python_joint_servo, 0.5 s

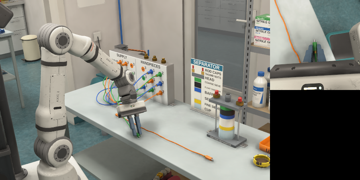R joints -16 5 130 -32 61 130, 398 -11 16, -4 -49 -87, -100 8 1, 11. Torso joints 337. Base. Camera -160 -1192 722, 40 84 -37, 89 -45 -6
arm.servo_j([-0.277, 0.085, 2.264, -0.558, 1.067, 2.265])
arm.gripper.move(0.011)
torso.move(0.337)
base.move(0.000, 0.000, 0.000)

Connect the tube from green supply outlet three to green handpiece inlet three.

arm.servo_j([-0.352, -0.073, 2.171, -0.561, 1.177, 1.936])
arm.gripper.move(0.000)
